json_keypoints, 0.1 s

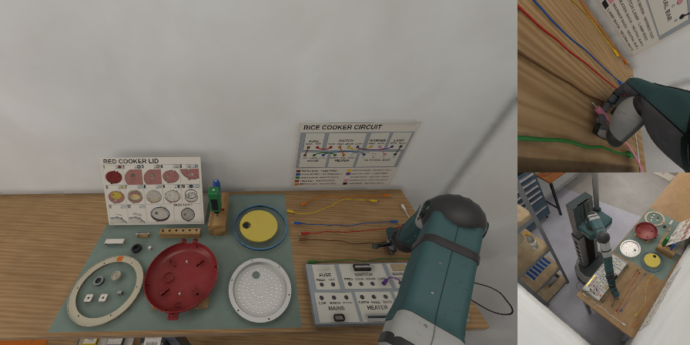R 608 -301 -1, -5 -22 -97, 98 -21 0, 1, tips 18 34 106, 18 56 108, 6 44 69. Base. Camera 24 182 883, 74 8 -66, 10 -99 0
{"arm": {"points": [613.3, -274.3, 116.3, 597.5, -298.5, -0.7, 618.1, -303.0, -0.6], "thumb": [17.8, 34.0, 106.2], "index": [18.5, 56.3, 108.2], "middle": [6.4, 43.9, 68.6]}, "base": [0.0, 0.0, 0.000]}

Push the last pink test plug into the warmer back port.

{"arm": {"points": [611.7, -285.9, 118.0, 597.6, -296.2, -1.1, 616.4, -303.0, -1.1], "thumb": [17.7, 35.2, 105.5], "index": [18.5, 53.8, 107.1], "middle": [6.3, 43.8, 68.4]}, "base": [-0.1, 0.0, 0.000]}
